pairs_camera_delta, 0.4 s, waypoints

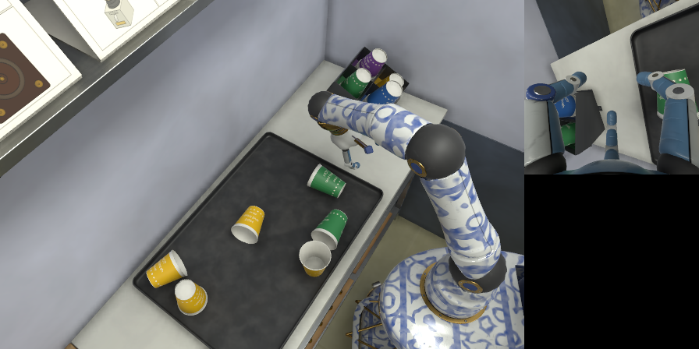R 279 -74 1178, 53 34 77, -84 35 43, 81, tips 0 -49 147, 42 24 146, -42 25 146. Base. Camera 1111, -7 -56 -83

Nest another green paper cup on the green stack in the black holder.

position x=-33 y=+57 z=-6 rotation rx=+3.7 ry=-4.1 rz=+36.0 grip=+1 index index_x=+0 index_y=+0 index_z=+0 middle middle_x=+0 middle_y=+0 middle_z=+0 | base forward=+0 left=+0 turn_left=+0.0
